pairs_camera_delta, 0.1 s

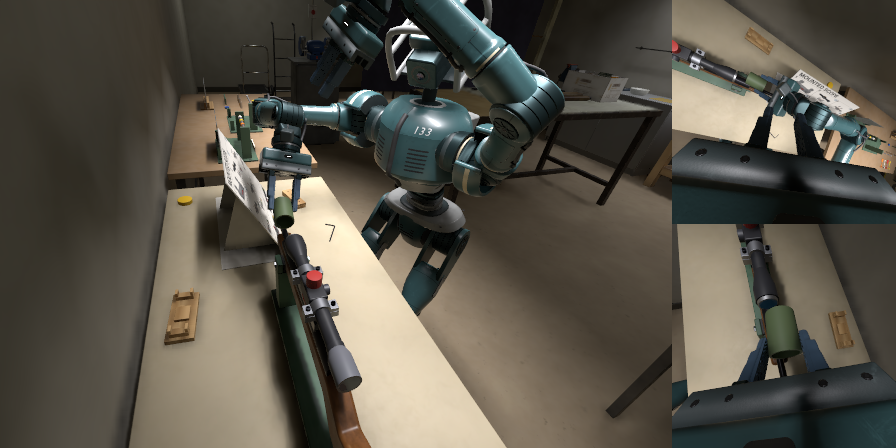R -120 -41 733, -5 99 -11, -92 -9 -38, 42. L -27 -259 608, -56 63 53, -42 -77 48, 30. Base. Camera 629, 7 -83 -55

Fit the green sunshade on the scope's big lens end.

R: position x=+8 y=+11 z=+4 rotation rx=+0.4 ry=-2.5 rz=+0.1 grip=-10 | L: position x=+0 y=+0 z=+0 | base forward=+0 left=+0 turn_left=+0.0
